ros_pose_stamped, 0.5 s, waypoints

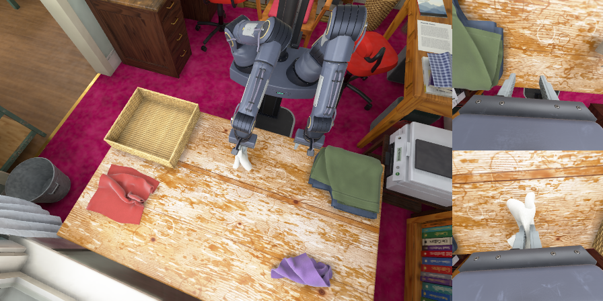R 544 -28 922, -1 0 -100, 2 -100 0, 9. L 455 232 910, -1 0 -100, 0 -100 0, 50. Base. Camera 957 77 1837, -38 -17 -91, -33 94 -4
right_pose: {position: {x: 0.5445, y: -0.0280, z: 0.9225}, orientation: {x: 1.000, y: 0.010, z: -0.003, w: 0.002}}
right_gripper: {position: 0.0089}
left_pose: {position: {x: 0.4554, y: 0.2322, z: 0.9097}, orientation: {x: 1.000, y: 0.000, z: -0.003, w: 0.000}}
left_gripper: {position: 0.0503}
base: {forward: 0.0000, left: 0.0000, turn_left: 0.000}

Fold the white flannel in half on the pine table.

right_pose: {position: {x: 0.5421, y: -0.0313, z: 0.9242}, orientation: {x: 1.000, y: 0.011, z: 0.002, w: 0.002}}
right_gripper: {position: 0.0054}
left_pose: {position: {x: 0.4529, y: 0.2287, z: 0.9119}, orientation: {x: 1.000, y: -0.003, z: 0.000, w: 0.001}}
base: {forward: -0.0718, left: -0.0634, turn_left: 0.002}
